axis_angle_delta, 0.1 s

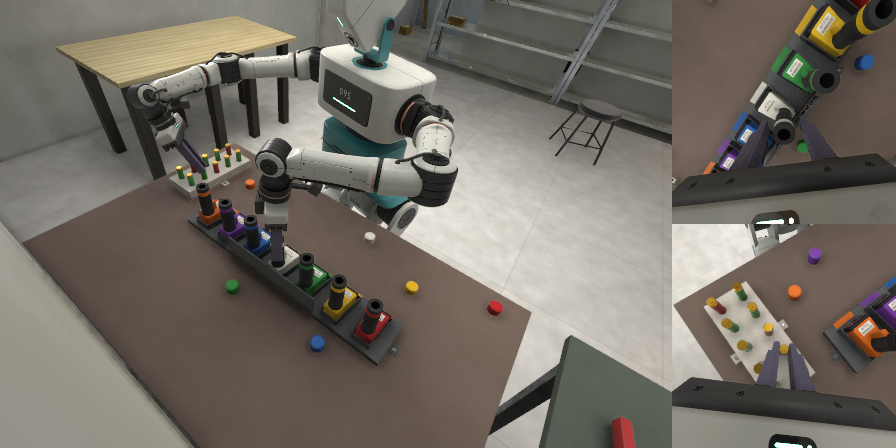R 506 -269 78, -36 22 -91, 52 86 0, 16. L 504 198 121, 1 0 -100, 53 85 1, 57. Base. Camera 779 674 747, -50 -51 -70, -77 63 9

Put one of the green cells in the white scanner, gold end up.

right position: 0.0 0.0 2.6; gripper: 0.0
left position: 0.0 0.0 3.6
